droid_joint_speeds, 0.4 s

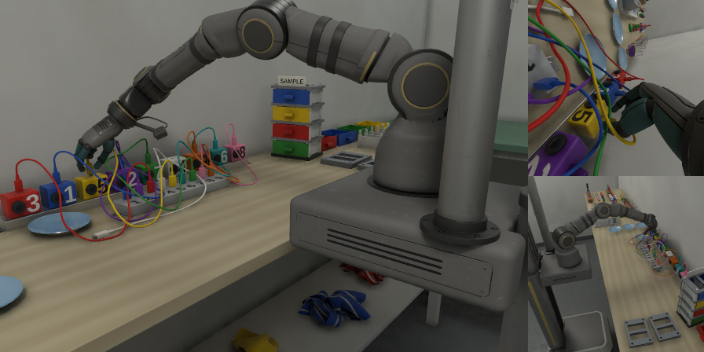R joints -24 64 -25 56 -100 -46 47, 674 215 88, 53 0 -85, 0 100 0, 10, tips 13 23 104, 13 56 105, 5 36 62. Torso joints 534. Base. Camera -214 709 326, 62 -74 -26, -77 -64 0

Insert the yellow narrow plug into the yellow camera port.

[0.04, 0.07, -0.02, -0.15, -0.03, -0.04, 0.08, 0.96, 0.001, 0.021, -0.004, 0.003, -0.018, -0.003, 0.000, -0.002, -0.006, 0.000, 0.000, 0.000, 0.000]
